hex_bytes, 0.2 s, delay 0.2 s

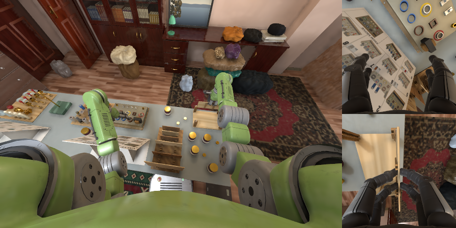R 316 724 548, 1 100 8, 11 -8 99, 0, tips 18 -8 146, 18 7 146, -18 6 146, -18 -8 146. L -345 659 332, 0 100 0, 75 0 66, 126, tips 18 74 147, 18 -74 147, -18 -74 147, -18 74 147. Base. Camera 879, 0 85 52, 100 0 0

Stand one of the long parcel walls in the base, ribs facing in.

7FC7ED939800800800FFF800800800800800800800800800800800800800800800800800800000800800800800800800800800800800800800800800800
